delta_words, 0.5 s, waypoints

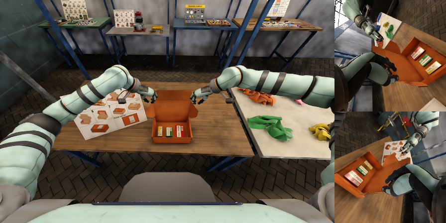R 155 427 397, -1 98 18, -100 -3 9, 8, tips 15 28 104, 18 49 105, 3 48 103. L -88 420 402, 0 97 25, -99 3 -10, 9, tips 15 -26 104, 22 -47 104, 4 -48 103. Base. Head 0 50. Camera 1497, 0 79 62, 100 0 0

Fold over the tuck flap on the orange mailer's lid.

R right 63 up 9 near 2 tipnear 19 cw 13 tipleft 10 open 41t498481500i500521500m500522502 L right 4 up 58 away 18 tipnear 6 ccw 29 tipright 13 open 22t499508501i495486501m500487502 B500500500
